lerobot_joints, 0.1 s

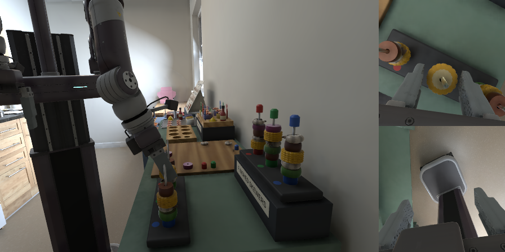R joints -17 7 34 123 0 16 32, 309 -115 230, 0 0 -100, -26 -97 0, 94. L joints -12 60 12 86 -49 31 -48, 508 185 104, 10 38 -92, 97 -26 -1, 52. Torso joints 887. Base. Camera 921 -23 317, -81 55 -23, 57 82 -4
{"right_j1.pos": -16.7, "right_j2.pos": 7.2, "right_j3.pos": 33.6, "right_j4.pos": 123.1, "right_j5.pos": 0.0, "right_j6.pos": 16.0, "right_j7.pos": 31.6, "right_grip.pos": 100, "left_j1.pos": -11.9, "left_j2.pos": 59.7, "left_j3.pos": 12.1, "left_j4.pos": 85.6, "left_j5.pos": -49.5, "left_j6.pos": 31.3, "left_j7.pos": -48.2, "left_grip.pos": 56, "t1.pos": 886.7, "forward.pos": 0.0, "left.pos": 0.0, "turn_left.pos": 0.0}

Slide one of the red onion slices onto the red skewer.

{"right_j1.pos": -16.7, "right_j2.pos": 7.2, "right_j3.pos": 33.7, "right_j4.pos": 123.1, "right_j5.pos": 0.0, "right_j6.pos": 15.9, "right_j7.pos": 31.6, "right_grip.pos": 100, "left_j1.pos": -11.8, "left_j2.pos": 58.2, "left_j3.pos": 12.0, "left_j4.pos": 86.7, "left_j5.pos": -48.9, "left_j6.pos": 31.6, "left_j7.pos": -48.9, "left_grip.pos": 56, "t1.pos": 886.8, "forward.pos": 0.1, "left.pos": -0.1, "turn_left.pos": 0.0}
